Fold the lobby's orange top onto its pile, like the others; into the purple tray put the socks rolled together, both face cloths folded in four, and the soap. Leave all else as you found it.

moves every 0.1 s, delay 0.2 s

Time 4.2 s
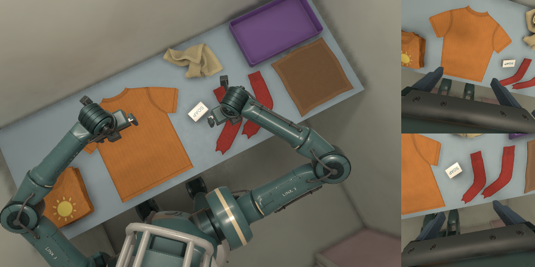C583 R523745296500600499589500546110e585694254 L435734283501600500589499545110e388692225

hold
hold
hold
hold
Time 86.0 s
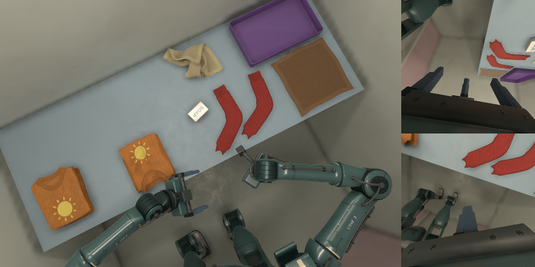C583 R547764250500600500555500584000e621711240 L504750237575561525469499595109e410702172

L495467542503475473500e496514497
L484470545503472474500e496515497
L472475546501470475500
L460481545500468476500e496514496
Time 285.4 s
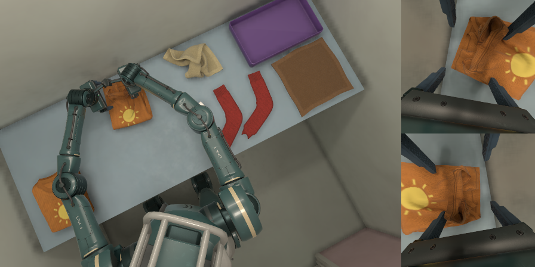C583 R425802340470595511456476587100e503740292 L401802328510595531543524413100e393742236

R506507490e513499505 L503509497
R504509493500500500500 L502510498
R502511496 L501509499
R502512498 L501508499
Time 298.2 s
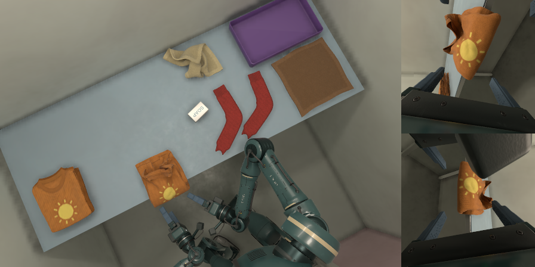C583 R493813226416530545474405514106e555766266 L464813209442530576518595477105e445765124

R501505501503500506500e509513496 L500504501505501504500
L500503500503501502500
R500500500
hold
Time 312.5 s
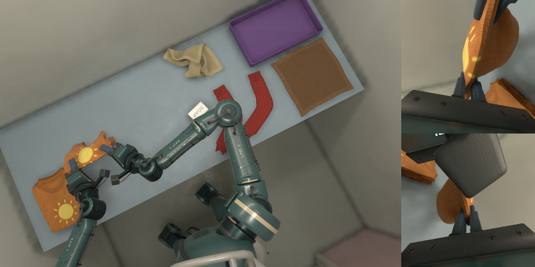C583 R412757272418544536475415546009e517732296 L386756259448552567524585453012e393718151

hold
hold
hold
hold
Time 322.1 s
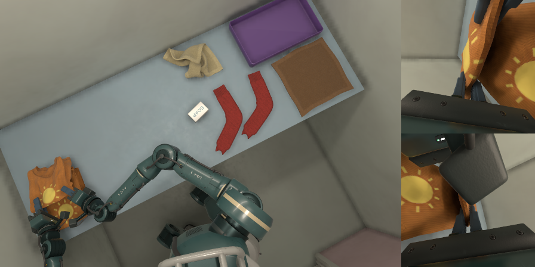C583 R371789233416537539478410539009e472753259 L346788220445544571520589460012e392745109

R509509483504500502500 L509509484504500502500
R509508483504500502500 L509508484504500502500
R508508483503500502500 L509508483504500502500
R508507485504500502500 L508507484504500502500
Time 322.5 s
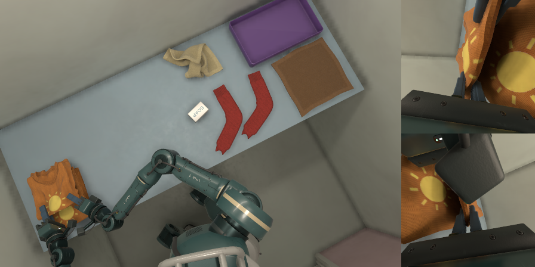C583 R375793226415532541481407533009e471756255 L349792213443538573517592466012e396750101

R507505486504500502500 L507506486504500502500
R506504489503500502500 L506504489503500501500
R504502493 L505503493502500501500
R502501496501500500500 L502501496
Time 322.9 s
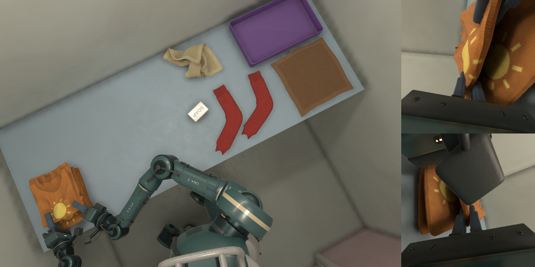C583 R378795219414527543484405528009e470759251 L352795206442532575515594471012e400753095

R501501499 L500501499501500500500
hold
hold
hold
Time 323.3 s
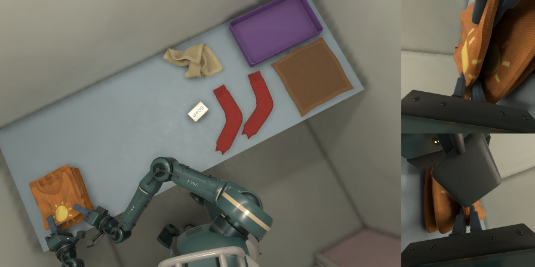C583 R379796218414526543484405526009e470759250 L353795205442531576514595472012e401754094

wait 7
R501500498501501501500 L501500498501500501500
R501500496 L502500496
R502500495502500501500 L502500495501500501500
R502500496502500501500 L502500496
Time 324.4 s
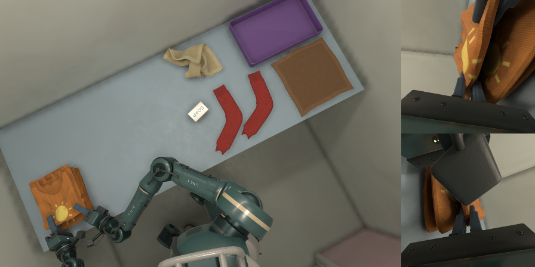C583 R379796218414525544485405526009e469760249 L354795204442530576513595473012e401754093

R502500496502500501500 L502500496502500501500
R502500496 L502500496
hold
hold
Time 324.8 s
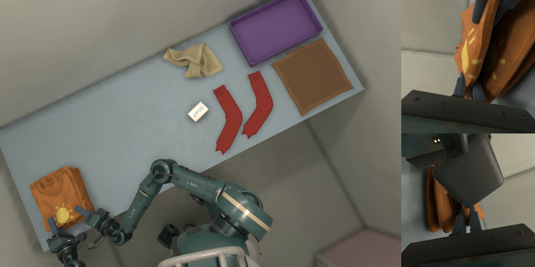C583 R380796216413523544486404523009e469760248 L354795203442527576512596475012e402754091

R500500500
hold
R500500500500500501518 L500499500500500500517
hold
R500499500
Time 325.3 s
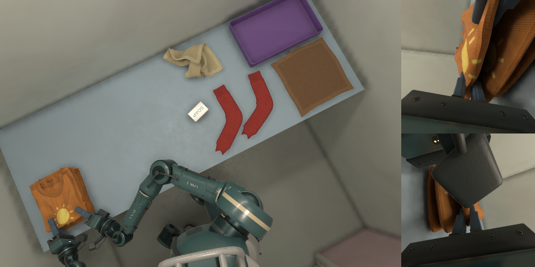C583 R380796215413523544487404523013e469760248 L355795202442527577512596475016e402754091

L500503499
R500499500 L500503499
R500499500 L500502499
R500499500 L500501499
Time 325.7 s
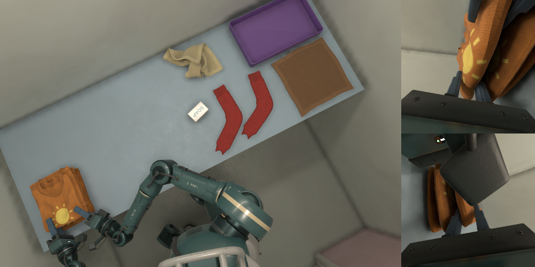C583 R380796215413522544487404523027e469760248 L354794202442527577512596476028e402754091

R500499500 L500501499500500499500
hold
hold
L500501499
hold
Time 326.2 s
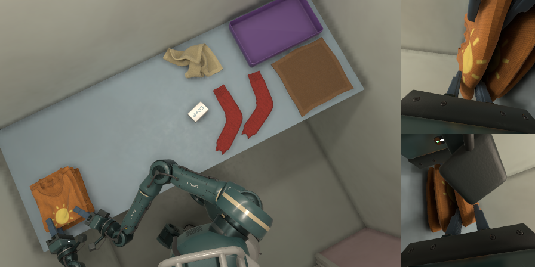C583 R380795215413522544487404523027e469760248 L354794202442527577513596476029e402754091

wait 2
R501500497e498497498 L502501496
R504500493500500499500 L504501492
R506499489 L506502488499500500500
R507500486 L508502486
R508500485 L509502485
R509500486500500499500 L509502485
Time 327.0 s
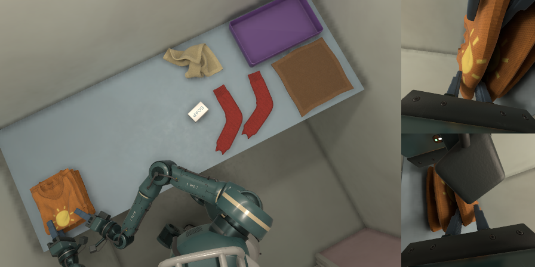C583 R382795212413523544486404523027e468760246 L356794199442527577512596476028e404752087

R509499487499500499500 L510502485498500499500
R509499487498500499500 L510502486
R509500488 L510501487498500499500
R508500490499500499500 L509501488498500499500
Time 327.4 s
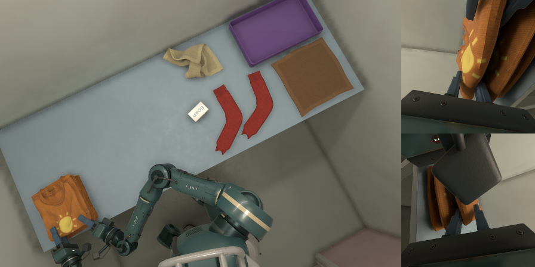C583 R386795206414524544485404524027e468761244 L360794193442528576513596474028e407749083

R506500492 L507501491498500499500
R504499494499500500500 L505500494
R502500497 L503501497499501499500
hold
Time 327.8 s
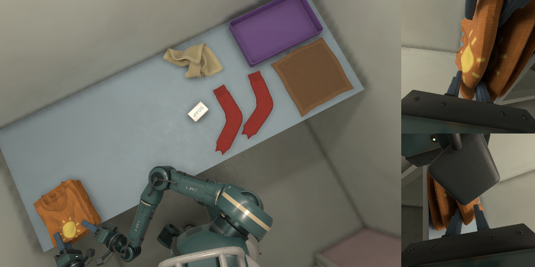C583 R389795202414526544484405525027e468762242 L363794188442530575514595472029e409746080

hold
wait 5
R500501500
R500502500e499498499
R500503500e499498499
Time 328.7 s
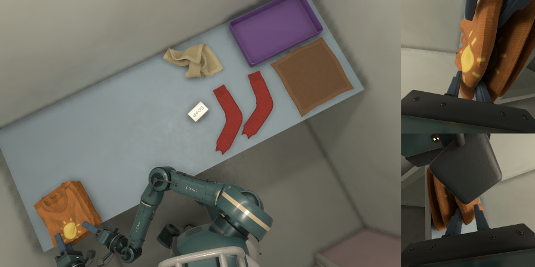C583 R389795201414526544484405526027e468763242 L364794188443531576514595472029e409746079

R500503500
R500503500
R500502500
hold
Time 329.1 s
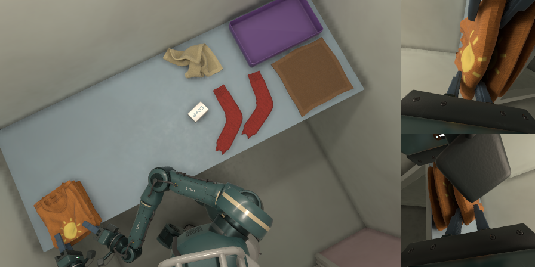C583 R389796201414526544485405526027e468762242 L364794188443531576514595472029e409746079

R500502500
hold
R500500500 L500500500
hold
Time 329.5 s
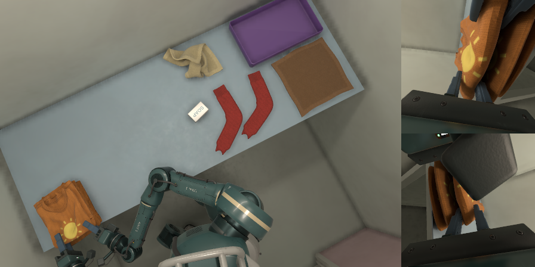C583 R389797201414526544485405526027e468762241 L364795188443531576514595472029e409746079

hold
hold
hold
hold
hold
hold
hold
hold
hold
hold
hold
hold
L499501500
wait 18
L499501501
R499500501 L498501502
R498501503 L497501504
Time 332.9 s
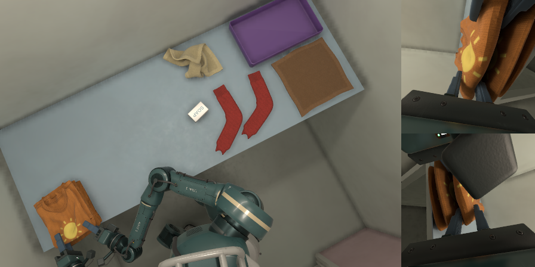C583 R389797201414526544485405526027e468762242 L364794188443531576514595472029e409746079

R497501504500501500500 L497501506
R497501505 L497501507500501500500
R497501504 L497501506
R497500504 L497501506
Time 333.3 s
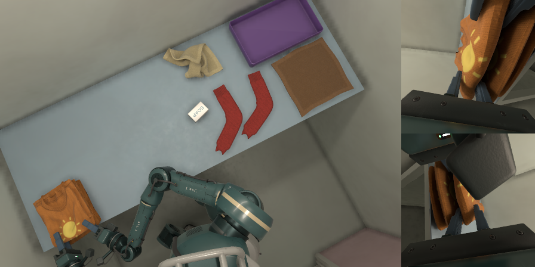C583 R388797203414526544485405526027e468762242 L362795190443531576514595472029e408747081

R497500504500501500500 L497500506
R497501505 L497501506500501500500
R498501504 L497501506
R497501504 L497501506
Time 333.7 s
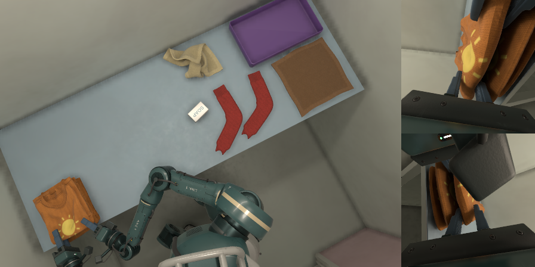C583 R387797204414525545485405526027e468762242 L361795192444531576514595471029e407748082

R497501504 L497501505
R497501504500501499500 L497501505500501500500
R497501504 L497501505
R497501504 L497501505
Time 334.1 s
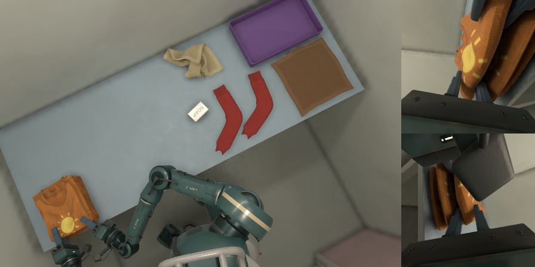C583 R386797206415526546485405526027e468762243 L360795194444531577513595471029e406749084

R497501505 L497501506
R497501504 L497501506
R497501504500501500500 L496501505500501500500
R497501504 L497501505
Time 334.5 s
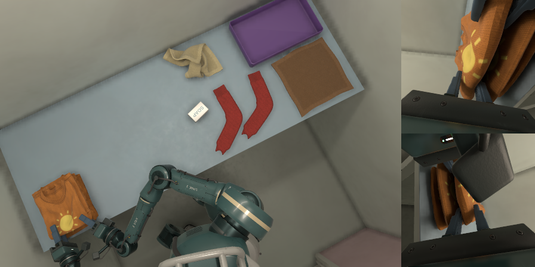C583 R385797208415526546485405526026e468762244 L359795196444531577513595471029e405750086

R497501504 L496501505
R497501504 L496501506
R497501504500501500500 L496501505
R497501504 L497501505500501500500
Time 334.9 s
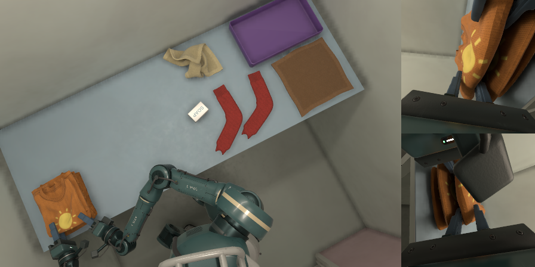C583 R384797209415526547485405526027e468762244 L357795199445531578513595471029e404751087

R497501504 L497501505
R497501504 L497501505
R497501504 L496501506
R497501504 L496501506
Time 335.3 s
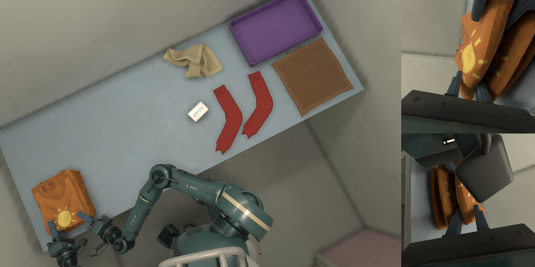C583 R383797211416526547486405526027e468762244 L356795200446531578513595471029e403752089

R497501504500501500500 L497501505500501500500
R498501503 L497501504
R499501502
R499501501 L499501501
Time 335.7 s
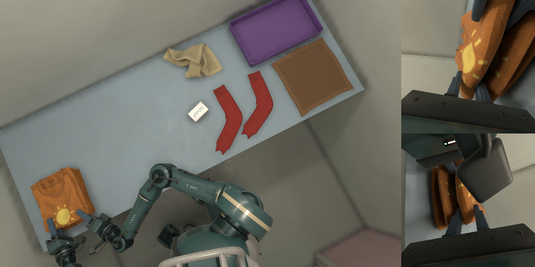C583 R382797213416525548486404526027e468762245 L355795203447531579512595471029e402753091

hold
hold
R499499501500500499512 L499499500500500500511
R500496501 L499496500
R500494500 L500496500
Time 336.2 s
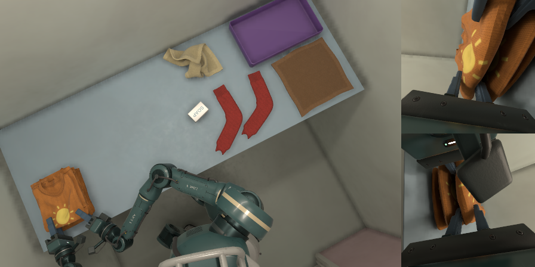C583 R382797213416526548485405526027e468762245 L355794203447530579512595472033e402753091

R500495499 L500496499
R500494499 L500494499
R500494500 L499494500
L499496500
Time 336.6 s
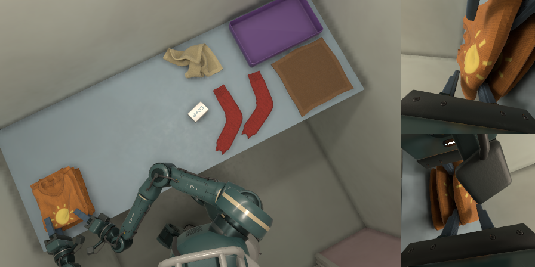C583 R382794213416526548485405526039e468760245 L355792203447531579512595471040e402751090

hold
hold
hold
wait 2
R499500500
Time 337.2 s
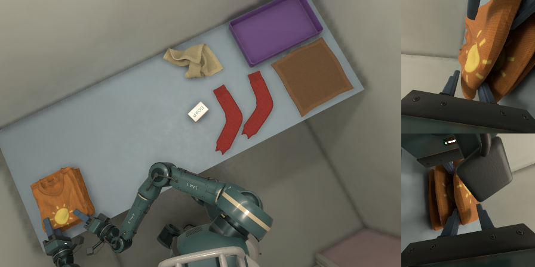C583 R382793213416526548485405526039e468760246 L354791203447531579512595471040e402751090

hold
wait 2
R502500498 L502500498
R505499496e499498499 L504499495
R507499493e498497498 L506499491
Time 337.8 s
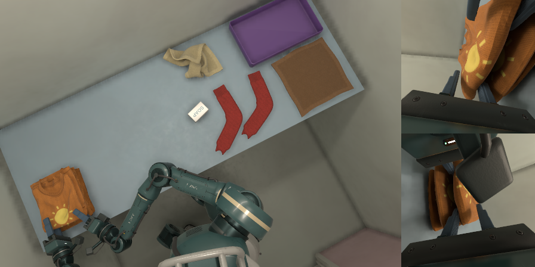C583 R382793213416526548485405526039e468760245 L355791202447531579512595471040e402751090

R508498491 L508498488
R509499490 L508499487
R509499490 L508499488
R509499490 L508498489
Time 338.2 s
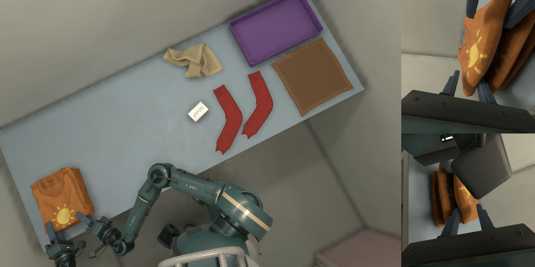C583 R385793209416526548485405526039e467760244 L358791198447531579512595471040e405749086

R509499491 L508498488
R509499492 L508499489
R507499492 L506499490
R505499494 L505499493
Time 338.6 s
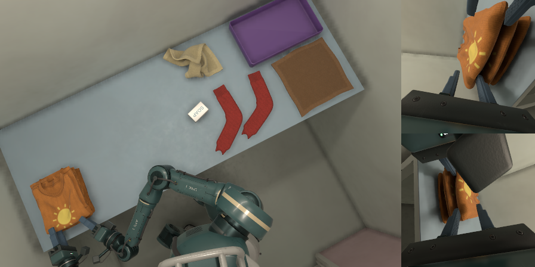C583 R389792205416526548485405526039e467761243 L361790193447531579512595471040e407746081

R504500496 L503500495
R502500498 L502500497
R501500499499500501500
hold
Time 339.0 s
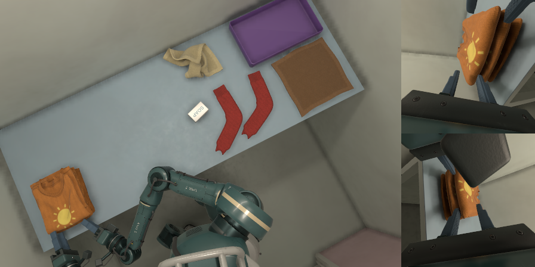C583 R391792203416526548485405526039e467761242 L363790190447531579512595471040e409744079

R500500500500500500500
R501499501500500499497 L501500501499500499496
R507495504500500497500 L510496504498501498500
R514490509500500494500 L522490507497503496500
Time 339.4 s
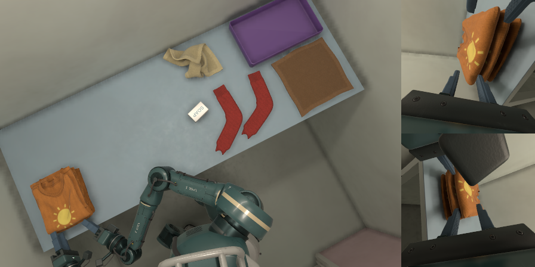C583 R391792203416526548485405527036e467761242 L363790190447531579513595471038e409744079

R522485516500500491500e504488523 L533485511495504494500
R527481521500500489500e506485528 L540483515494505493500
R527482524500500489500e508486528 L540485516493505492500
R526484525500500488500 L538487516493503491500
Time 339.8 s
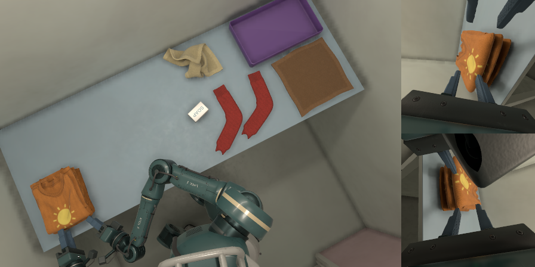C583 R400786209420537548474407527036e469757252 L376784195454540579518592464036e408741079

R525486525500501488500 L534489516492499489500
R524489526498502488500 L530491516492495488500
R522492528496502489500 L528492516492493487500e478505535
R520493531494503490500 L526491517492493487500e477501540
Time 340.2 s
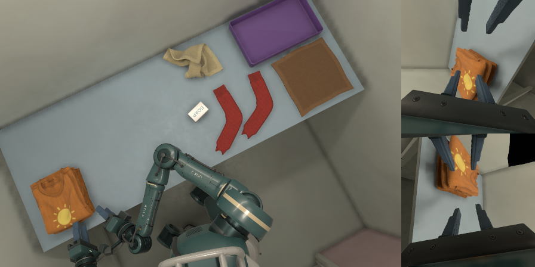C583 R411780219428551547458414529036e474753263 L391779202461556573532583454036e402743087

R519493534492504490500 L524491517491493488500
R517494536492505490500 L523493517491493488500
R515495538492504490500 L523494517492493488500
R514496540492504490500 L523495517492493488500
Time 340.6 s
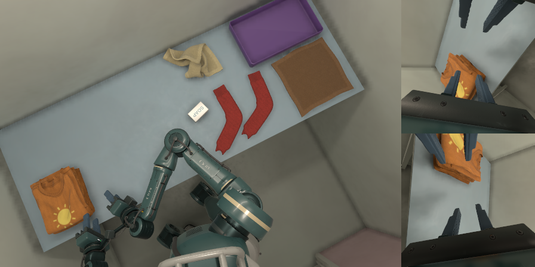C583 R420777233440566544448425541036e484751275 L402775209466571561552569449036e393743106

R513496540492504490500e528494523 L522496517492492488500
R511497540493504490500e527492521 L523497518492492488500
R510498539493504490500e525494517 L525499518492492489500
R510500538492504490500e523494514 L526500518491491490500
